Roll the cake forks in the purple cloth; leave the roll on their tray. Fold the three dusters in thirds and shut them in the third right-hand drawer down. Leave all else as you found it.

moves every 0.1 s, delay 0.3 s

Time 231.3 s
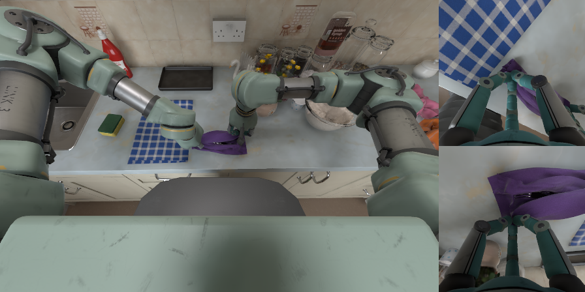C560 R523622335500598518422489561001t500493646i508506646m493506647e592559318 L479626330500593538526463589000t500505647i501495645m490495646e420536321 E500560

R501499484508500499500 L500497498501500500500
R500503484508500500500 L499501495
R500506484508500500500 L499504493502500500500
R500507484509500500500 L499505492502500500500
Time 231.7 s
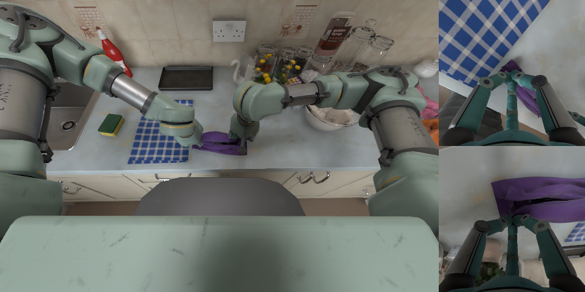C560 R523622331500596526422484560001t500493646i508506646m494506646e592558319 L479625331500593538526463589000t500505647i501495645m490495646e420534321 E500560

R500507485509500499500 L500505492502500500500
R500507485508500500500 L500505493502500500500
R499507487507500500500e493515499 L500506493
R499508489505500500500e495516498 L499507494
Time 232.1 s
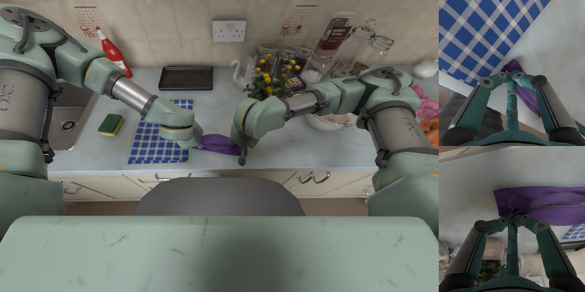C560 R523624325501593537422477558001t500492646i508506646m494506646e590561319 L479626329501592540526461588000t500505647i501495645m490495646e421536321 E500560

R499509491504500500500e495514498 L500507494
R500509492504500500500 L500506495
R500508492504500500500 L500506494
R500508492504500500500 L499506494
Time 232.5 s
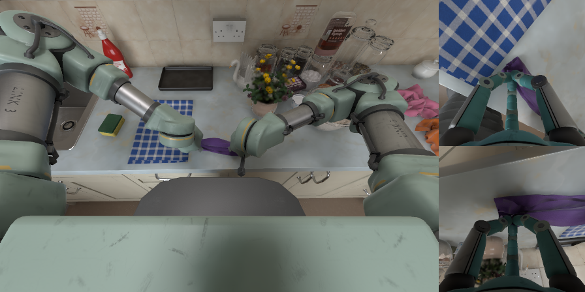C560 R523627322500590543422473556001t500492646i508506646m494506646e588565319 L479629327501591541526460588000t500505647i501495645m490495646e422539322 E500560

R499509492503500500500 L499507494e503505501
R499508492503500500500 L499506495
R500505494
L500501498
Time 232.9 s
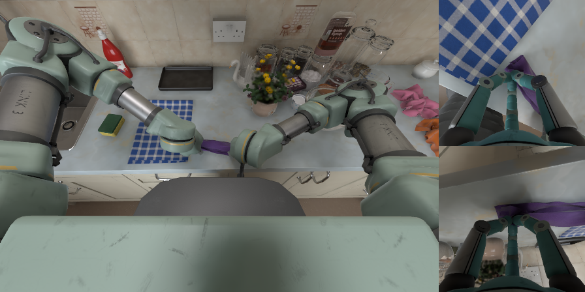C560 R523630320500588548422470555001t500492646i508506646m494506646e586569318 L479631326501591541526460588000t500505647i501495645m490495646e423541322 E500560

hold
hold
R500499499
Rt500532475i463477462m536477461 Li478516480
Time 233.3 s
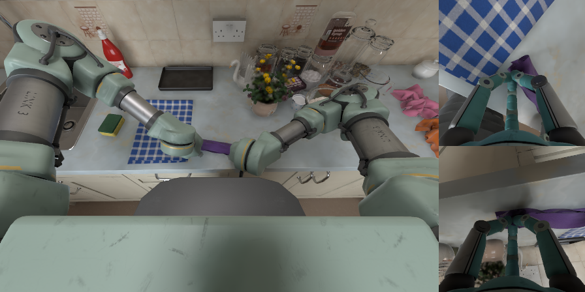C560 R523632319500587549422469555001t500492646i508506646m494506646e585571318 L478633325501591541526460588000t500505647i501495645m490495646e424541323 E500560

Rt500523483i471482474m528482474 Lt500486490i486512487m518510487
Rt500504495i491494492m508494492 Lt500502497i503502497m504502496
Rt500490500i507503500m491503500 Lt500513500i515495501m494496500
Rt500488501i510505501m489505501 Lt500514500i517494502m492494501
Rt500487502i511506502m488507502 Lt500511501
R500499498501500500500t500495501i506503501m494504501 Lt500504500i506497501m496497501
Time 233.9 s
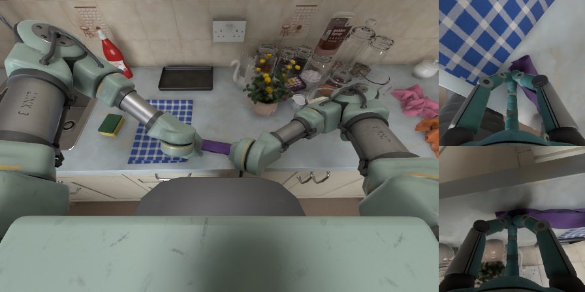C560 R523632319500587549422469555003t500490645i508505645m492505645e585571318 L478633325501591541526460588003t500510646i505495644m490495645e424541323 E500560

Rm498501500
Ri499500500
Rt500501500
hold
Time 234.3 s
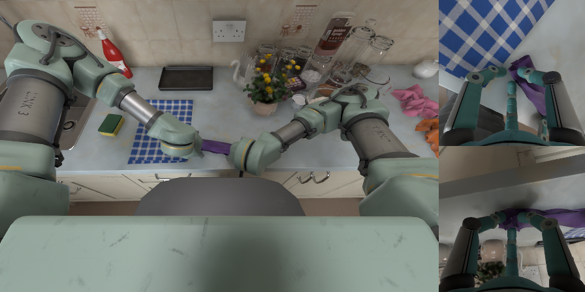C560 R523632319500587550422469554025t500479647i518510646m482510647e585571318 L478633325501591541526460588024t500520646i517490646m483490647e423541323 E500560

Rm501500500
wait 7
R501499499
hold
hold
hold
